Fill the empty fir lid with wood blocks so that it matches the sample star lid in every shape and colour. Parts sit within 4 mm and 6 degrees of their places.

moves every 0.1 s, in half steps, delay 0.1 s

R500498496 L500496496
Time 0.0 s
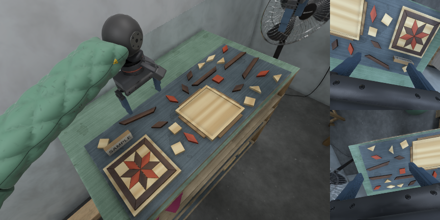C552 R597586398500600500429500430110e702583349 L473603341500600500429500430110e410563232

R502498496500502500500 L502498498
R504500496502506500460 L506500500500498500460
R506508500502514500460 L524508505500496500460
R512518502500524500460 L546518509502496500469
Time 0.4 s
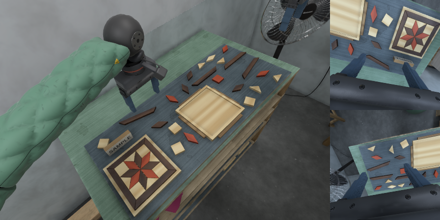C552 R598588398500600500425500434070e703580347 L475605342500600500430500429070e411563233

R516532506500530500475 L563528518502494500500
R520538509500532500500 L579536522500492500500
R522542509500532502500 L587540525500492500500
R522544509502532502500 L589542527500494500500
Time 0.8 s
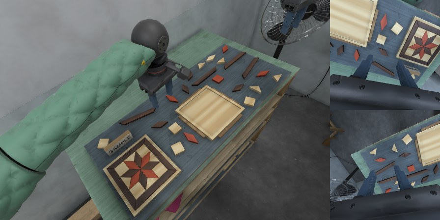C552 R602597401500600499411500454045e709568339 L491613347500600500434500425058e418566244

R522542509502532500500 L587542525500494500500
R520540509500532500500 L587540525502494500500
R520540511500532500500 L587538525502494500500
R522542511502532500500 L589540525500492500500e562518564
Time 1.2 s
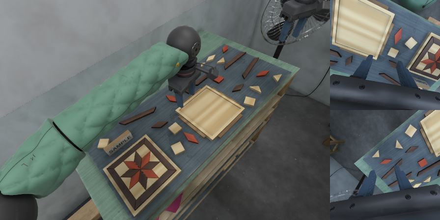C552 R606607404500600499403500477045e712561334 L511622354500600500437500422058e429570257

R522542509502532500500 L587542525500492500500
R520542509500532500500 L589540525502494498500
R520542509500532502500 L587540525502494498500
R520542509502532500500 L585540525502492500500
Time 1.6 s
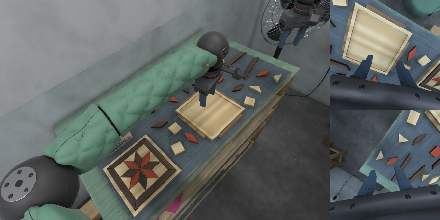C552 R611617407500600500400500502045e713557331 L530632360500600500442500419058e442574270

R520540509502532500500 L587540525500492500500
R520544511500532500500 L589540525500494500500
R522542511500532500500 L587538525502494500500
R522542511502532500500 L587540525502494500500
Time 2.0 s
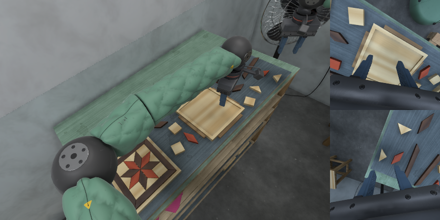C552 R615626409500600500403500523045e713555331 L547640366500600499446499416058e453578278

R522542511502532500500 L589540525502492500500
R520542509500532500500 L589538527502492500500
R518536509500532500500 L579534522502494500500
R514530506500532500500 L567528518502494498500
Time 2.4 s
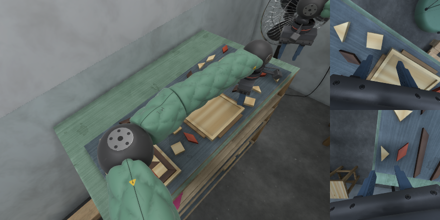C552 R620637412500600500413500549045e713554330 L569651373499600500451499413058e474584289

R510520502500528500500 L548518511502494498500
R506510500502520500500 L526510505500496500500
R502502500502512500500 L512504500500498500500
hold
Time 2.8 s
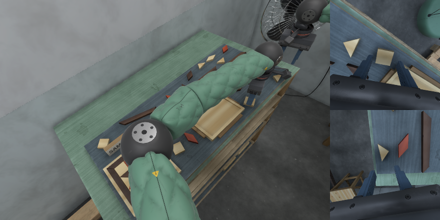C552 R622641413500600500421500562045e713554331 L576654375500600499454499411058e480586291

hold
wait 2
R500494496
R500492494 L500494494
hold
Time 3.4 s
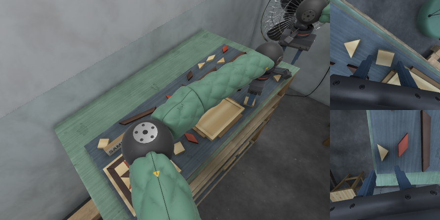C552 R622641413500600500422500562045e713554330 L576654375500600500454500411058e481586291

R500494496
hold
hold
L498508500
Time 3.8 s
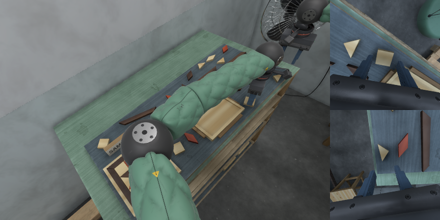C552 R622641413500600500422500562045e713554330 L576654375500600500454500411058e481586291

L498520502
L500520500
L500516498
L500508498
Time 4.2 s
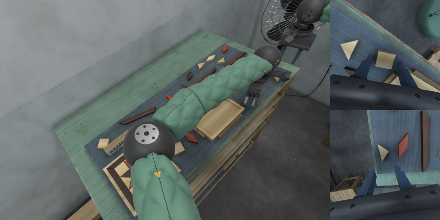C552 R622641413500600500422500562045e713554330 L576659375500600500454500411058e481589292

L500502498
L500498496
L500496496502498500473
hold
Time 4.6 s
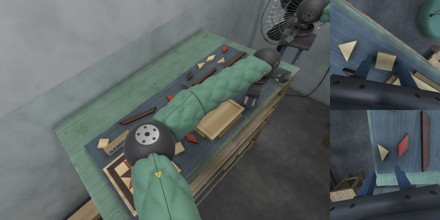C552 R622641413500600500422500562045e713554330 L576659375500600500454500411058e481589291

L500496498500500500500
hold
hold
hold
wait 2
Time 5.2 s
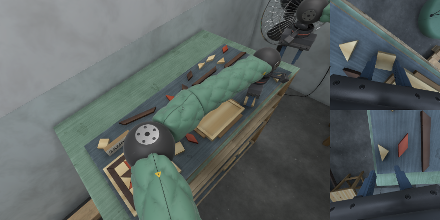C552 R622641413500600500422500562045e713554330 L576659375500600500454500411040e481589291

R498502494 L496474496500496500500
R494512490 L492452494500490500500
R483540479 L480448485500480500500
R471566471 L467456477500470500500
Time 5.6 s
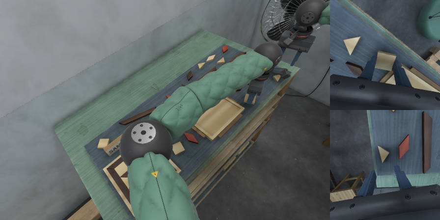C552 R621644412500600500422500562045e713554331 L575653374500600500460500409040e480586291

R477554475 L455474473500466500500
R488528486 L449490470500464500500
R494508492 L445496466500464500500
L445496466500464500500
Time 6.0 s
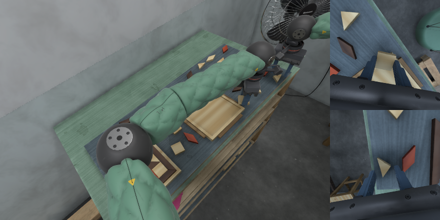C552 R616654408500600500422500562045e711558334 L563649368500600501488501401040e466582285

L445496466500464500500
L447496466498466500500
L445496466498464500500
L445498468500464500500
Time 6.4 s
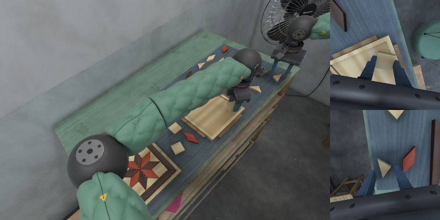C552 R616654408500600500422500562045e711558334 L552649362500600500512500401040e457581281

L445498468500464500500
R500496496 L445496466500464500500
L445496466500466500500
L445498468500466500500
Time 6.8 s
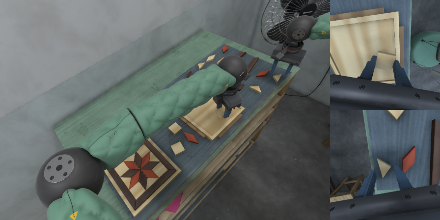C552 R616654408500600500422500562045e711558334 L539649354500600501542500409040e443580271

L453506473498464500500
L463512477498466500500
L479512483500474500500
L488508490500482502500
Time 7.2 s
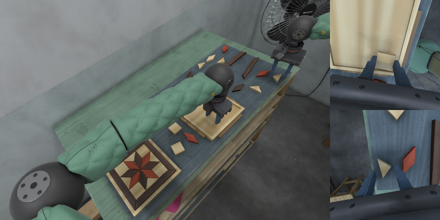C552 R616654408500600500422500562045e711558334 L530651350500600500563500422040e436581266

L496504494500490502500
hold
L500496498
hold
hold
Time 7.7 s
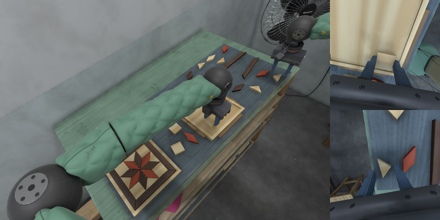C552 R616654408500600500422500562045e711558334 L530652349499600500566500425040e436581266

hold
R500508498 L500508498
R498520500 L498516498502500498500
R498520500 L498518498
R500514498 L498512498
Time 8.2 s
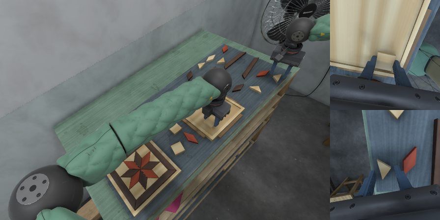C552 R616657408500600500422500562045e711559335 L529654349500600500566500425040e436582265

R500506496 L500508496
R500502496 L502504496
hold
L500498498
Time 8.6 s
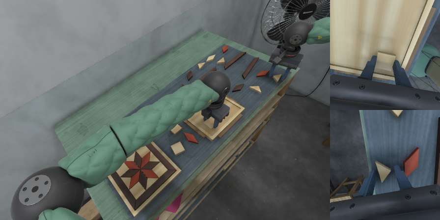C552 R616660408500600500422500562045e711560335 L529657349500600500566500425040e436584265

R500496498500500500474 L500498498500500500510
L500498498500500500508
hold
hold
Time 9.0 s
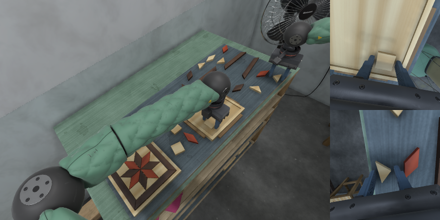C552 R616660408500600500422500562028e711560335 L529657350500600500566500425049e436584266

hold
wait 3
R496472494 L498474500500498500500
R488450490 L496454504500494500497
R469448475500504500500 L491462518500486500500
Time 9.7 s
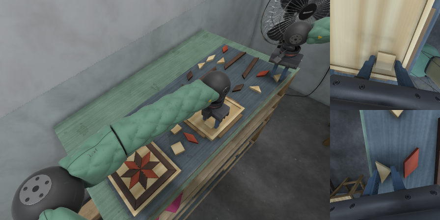C552 R615656408500600500422500562028e711559335 L529654350500600500567500426048e436581265

R447458462500506500500 L485482536500478500500
R427474452500506500500 L478494551500474500500
R416490443500504500500 L474498559500474500500
R410498437500504500500 L472498563500474500500
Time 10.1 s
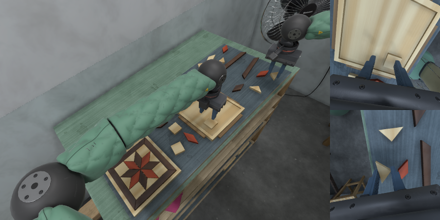C552 R605649401500600500424500565028e710562337 L526650357500600500577500436045e438581267

R410498435500506502500 L474496561502472500500
R410496433500506502500 L474494561502472500500
R412496435500504500500 L474496559502474502500
R410496435500504500500e440630554 L474496561502474502500
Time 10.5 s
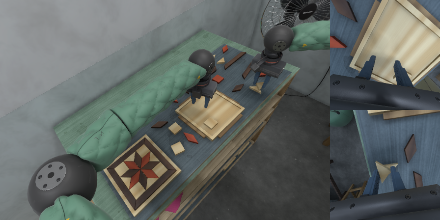C552 R583649385500600500427500568028e701586349 L519650373501600500590499456045e445582273

R410498437500506500500e424626554 L474498561502474500500
R412496439500506500500e416620549 L474498559502474500500
R410496437500506500500e405616547 L472496561500474500500
R412498437500504500500 L476496559500474500500
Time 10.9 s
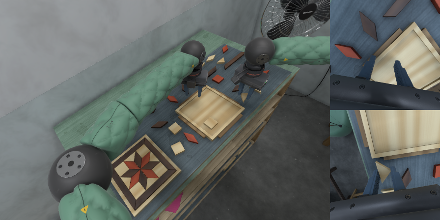C552 R563649372500600500430500571028e684611359 L513651388500600500597500475045e452583278

R412498437500504500500 L476498559502474502500
R424504446500506500500e415558531 L478508551502474502500
R441512456500506500500e435528524 L483516539502476500500
R461512469 L489516524502480500500
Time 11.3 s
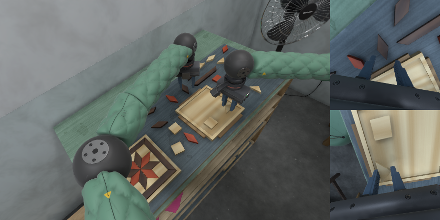C552 R545650360500600500433500574028e665624366 L508652401500600499600500495045e462585283

R479508483500502502500 L496510510502486502500
R492502492 L498500502
L500498498
hold
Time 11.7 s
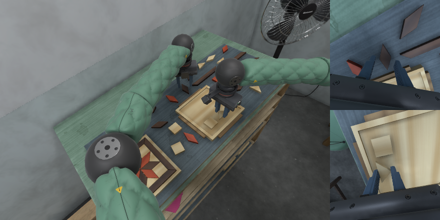C552 R541652357500600500434500575028e662627367 L507655403500600500600500503045e463586284

hold
R500508498 L500504498
R498516498 L502512498500498498500
R498516498 L502514498
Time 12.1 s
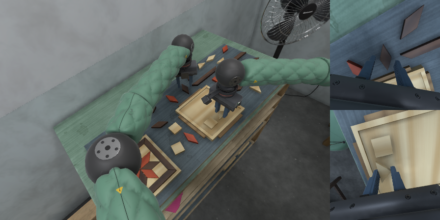C552 R541654357500600500434500575028e662627367 L507656404500600500600500503045e464588284

R496510496 L500512498
R498506496 L500506496
R500504496 L500502496
hold
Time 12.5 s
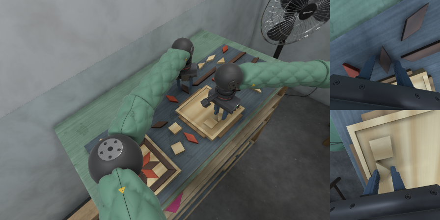C552 R540657357500600500434500575028e662628367 L507659404501600500600499504045e464589284

hold
R498498498500500498510 L500496498500500500473
R498498498500500498508
hold
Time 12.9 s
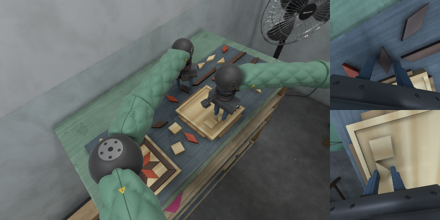C552 R540657357500600500434500575028e662628367 L507659404501600500600499504045e464589284

R500496496
L500496496
hold
hold
R504474500 L502472494
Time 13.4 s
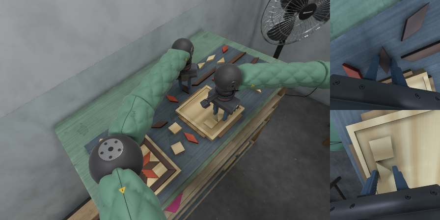C552 R540657357501600500434500575036e662628367 L507659404501600500600499504028e464589284

R510454506500500500510 L504450490502502500500
R525462521 L511446478
R545480539500498500500 L519454465500502500500
R562494556 L525472453498504500500
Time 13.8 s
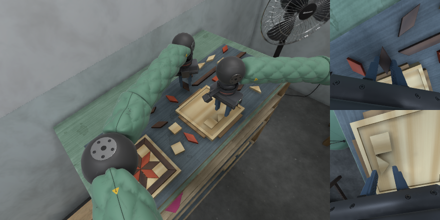C552 R543651359500600500434500575036e665625367 L508651402500600501600499503028e461585283

R572496566500498500500 L530490447
R576498568500498500500 L530498445500502500500
R576496568 L530498445500502500500
R576496568502498500500 L530498443498504500500
